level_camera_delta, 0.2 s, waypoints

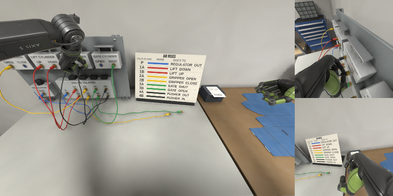R 430 257 314, -77 62 14, 17 -1 99, 15, tips 17 25 106, 17 68 107, 6 43 74, -10 40 66, -21 39 59. L -322 223 485, 11 86 50, 99 -15 2, 0, tips 14 -35 106, 18 -56 108, 7 -45 63, -10 -43 56, -22 -42 51. Base. Camera 1344, 0 65 76, 100 0 0

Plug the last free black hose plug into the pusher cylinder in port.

R500500500500500500501t500501500i500500500m500500500r500500500l500500500 L502499504500500500499t503490495i503512492m500500500r500500500l500500500 B500500500
